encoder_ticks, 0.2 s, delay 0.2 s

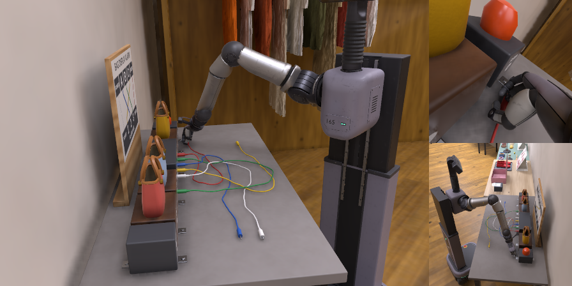R joints 137 45 -52 97 48 15 19, 237 -658 2, 31 -20 -93, -53 -85 0, 5, tips 15 27 90, 15 52 91, 5 36 62, -8 34 56. Torso joints 765. Base. Camera 1209 509 562, -66 -66 -35, -70 72 -4
3610,2564,1456,3147,2596,2219,2264,5,15,27,90,15,52,91,5,36,62,-8,34,56,765,0,0,2048

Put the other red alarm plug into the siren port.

3708,2596,1413,3212,2503,2284,2291,5,15,27,90,15,53,91,5,36,63,-8,34,56,765,0,0,2048
